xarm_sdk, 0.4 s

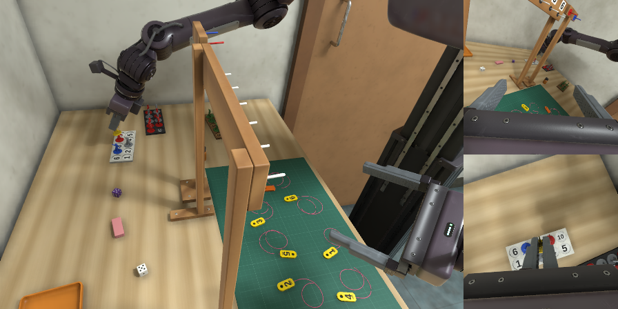R 536 -538 78, 35 -32 -88, -59 -81 6, 6. L 337 65 238, 30 -94 -16, -85 -34 40, 110. Base. Camera 650 179 540, -46 -62 -64, -83 55 6
right.set_servo_cartesian([536.3, -538.3, 78.0, 176.3, -27.9, -34.2])
right.set_gripper_position(46)
left.set_servo_cartesian([337.4, 64.7, 238.0, 112.4, -64.4, -2.9])
left.set_gripper_position(850)
base.move(0.0, 0.0, 0.0)

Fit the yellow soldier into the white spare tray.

right.set_servo_cartesian([540.1, -538.0, 76.1, 176.7, -27.9, -33.7])
right.set_gripper_position(34)
left.set_servo_cartesian([337.4, 64.8, 238.0, 112.3, -64.5, -2.8])
